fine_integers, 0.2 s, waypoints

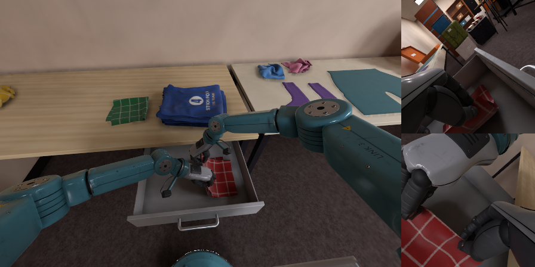R 510 -51 739, -1 -19 -98, 0 98 -19, 0, tips 16 42 123, 21 55 125, 5 55 124. L 403 -52 739, 0 -19 -98, 0 98 -19, 0, tips 16 -43 123, 18 -58 125, 4 -56 124. Base. Head -6 49. Camera 158 -8 1329, 66 -7 -75, -10 -99 0
50986,-5099,73944,-15,-31217,2988,0,1641,4159,12269,2117,5534,12517,463,5526,12445,40267,-5206,73936,-26,-31243,3052,0,1578,-4258,12275,1844,-5823,12526,443,-5551,12423,0,0,0,-1003,8494

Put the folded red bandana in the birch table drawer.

50975,-3161,71407,-16,-31310,2700,0,1866,6354,11251,1978,3854,11777,462,4914,12102,40229,-3269,71470,-9,-31282,2782,0,1866,-6438,11284,2042,-4034,11790,416,-4982,12118,0,24,1,-1005,8494
